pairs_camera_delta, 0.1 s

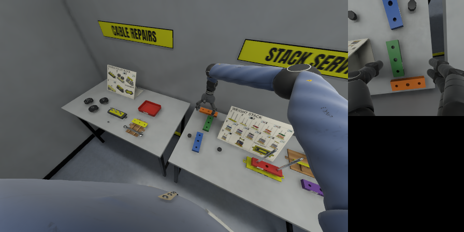R 271 -44 1009, -1 73 68, -77 -44 46, 116, tips 0 -70 177, 15 68 179, -15 68 178. Base. Camera 890, 0 -66 -75

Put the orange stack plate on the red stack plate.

position x=+7 y=-12 z=+26 rotation rx=+0.8 ry=+11.0 rz=+9.6 grip=+1 thumb thumb_x=+0 thumb_y=+0 thumb_z=+0 index index_x=+0 index_y=+0 index_z=+0 middle middle_x=+0 middle_y=+0 middle_z=+0 | base forward=+0 left=+0 turn_left=+0.0
